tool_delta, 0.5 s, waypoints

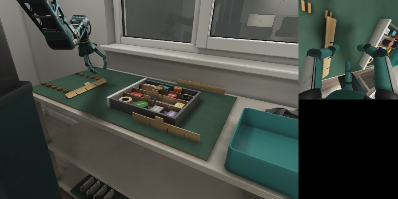R -272 296 977, 43 89 -14, 62 -41 -67, 54, tips 0 -35 153, 31 18 153, -30 18 152. Base. Camera 407, 0 43 90, 100 -1 0

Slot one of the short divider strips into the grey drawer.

R440446473487511468501t500500500i500500500m500500500 B500500500
